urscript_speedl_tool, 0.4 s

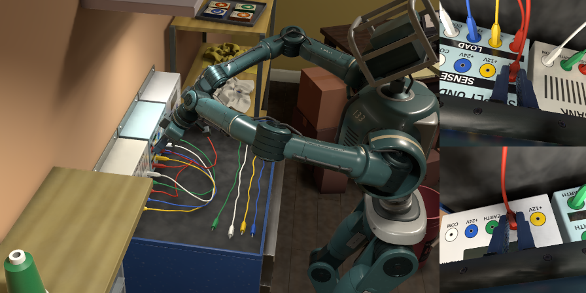R -116 993 1595, -59 80 11, -16 1 -99, 13. L -160 948 1346, -56 82 9, -16 0 -99, 13. Base. Camera 1082, 1 57 82, 100 -3 0

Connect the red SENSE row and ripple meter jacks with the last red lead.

speedl(in_tool([-0.001, -0.001, 0.001, 0.00, 0.01, 0.00]), a=5) # right
rq_move(191) # right
speedl(in_tool([-0.002, 0.000, 0.001, 0.00, 0.00, 0.01]), a=5) # left
rq_move(203) # left
set_base([-0.001, 0.000, -0.001])
